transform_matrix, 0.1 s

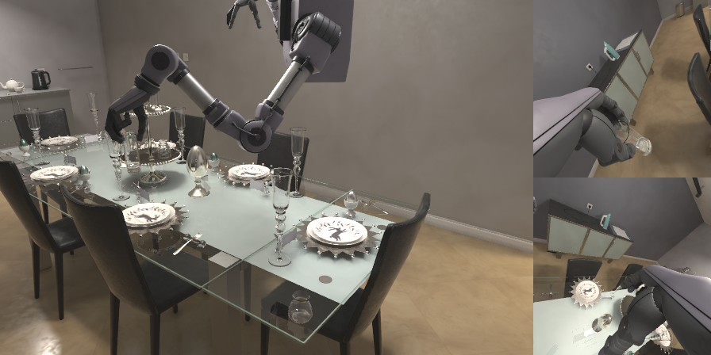R 216 -313 809, 0 0 -100, 100 0 0, 96, tips 15 -12 123, 26 105 124, 5 106 125, -16 106 122, -40 102 103. L 574 341 523, -1 -1 -100, -100 -8 1, 32, tips 15 -22 124, 22 -68 125, 5 -69 126, -12 -43 56, -28 -40 51. Base. Camera 336 1406 791, -11 -93 -35, -99 12 0
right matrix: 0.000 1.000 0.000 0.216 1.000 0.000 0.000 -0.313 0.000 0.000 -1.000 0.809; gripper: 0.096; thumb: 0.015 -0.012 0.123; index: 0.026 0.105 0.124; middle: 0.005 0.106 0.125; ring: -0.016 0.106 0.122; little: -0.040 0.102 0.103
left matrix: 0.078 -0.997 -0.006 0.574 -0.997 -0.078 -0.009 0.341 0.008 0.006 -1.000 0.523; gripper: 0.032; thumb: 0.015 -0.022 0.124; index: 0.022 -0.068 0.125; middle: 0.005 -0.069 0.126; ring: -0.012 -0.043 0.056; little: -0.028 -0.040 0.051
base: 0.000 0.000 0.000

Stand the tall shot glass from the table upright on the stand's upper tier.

left matrix: 0.156 -0.988 -0.004 0.596 -0.988 -0.156 0.000 0.349 0.000 0.004 -1.000 0.563; gripper: 0.017; thumb: 0.016 -0.034 0.122; index: 0.022 -0.063 0.124; middle: 0.005 -0.062 0.124; ring: -0.012 -0.043 0.055; little: -0.027 -0.039 0.051
